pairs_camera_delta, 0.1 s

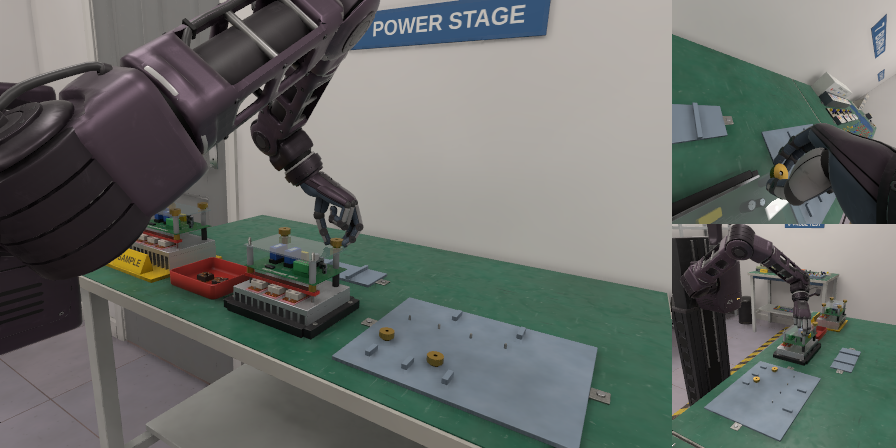R 1 25 731, -2 97 23, 100 2 -1, 16, tips 14 25 105, 20 53 105, 5 54 105, -9 35 47, -18 35 42. Base. Camera 324, 2 -97 -24

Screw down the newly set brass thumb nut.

position x=-1 y=+1 z=-1 rotation rx=+0.4 ry=-28.3 rz=-6.5 grip=+7 thumb thumb_x=+0 thumb_y=-3 thumb_z=+0 index index_x=+0 index_y=+3 index_z=+0 middle middle_x=+0 middle_y=+3 middle_z=+0 ring ring_x=+0 ring_y=-1 ring_z=+0 little little_x=+0 little_y=+0 little_z=+0 | base forward=+0 left=+0 turn_left=+0.0
